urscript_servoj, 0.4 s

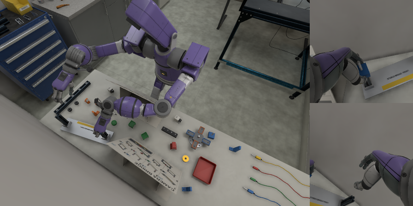R joints 88 55 -32 110 49 -86 24, 576 -299 399, 33 -15 -93, 94 12 31, 53, tips 15 13 124, 24 81 125, 6 81 125, -10 40 66. L joints 96 -2 -83 72 34 -76 96, 588 -154 158, 7 -28 -96, -97 -24 -1, 35, tips 14 -22 124, 24 -72 126, 7 -72 125, -10 -44 56. Torso joints 459. Base. Camera 726 315 1063, -45 -25 -85, -50 87 1
servoj([1.5368, 0.9654, -0.5638, 1.9126, 0.8491, -1.5040, 0.4177]) # right
rq_move(113) # right
set_thumb([0.015, 0.013, 0.124]) # right
set_index([0.024, 0.081, 0.125]) # right
set_middle([0.006, 0.081, 0.125]) # right
set_ring([-0.010, 0.040, 0.066]) # right
servoj([1.6699, -0.0307, -1.4417, 1.2542, 0.5936, -1.3249, 1.6675]) # left
rq_move(162) # left
set_thumb([0.014, -0.022, 0.124]) # left
set_index([0.024, -0.072, 0.126]) # left
set_middle([0.007, -0.072, 0.125]) # left
set_ring([-0.010, -0.044, 0.056]) # left
set_torso([0.459])
set_base([0.000, 0.000, 0.0000])

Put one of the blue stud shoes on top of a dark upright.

servoj([1.5370, 0.9658, -0.5633, 1.9113, 0.8498, -1.5032, 0.4167]) # right
servoj([1.6617, -0.0321, -1.4436, 1.2524, 0.5855, -1.3180, 1.6706]) # left
rq_move(201) # left
set_thumb([0.018, -0.039, 0.120]) # left
set_index([0.022, -0.063, 0.123]) # left
set_middle([0.007, -0.065, 0.123]) # left
set_base([0.000, 0.000, -0.0002])
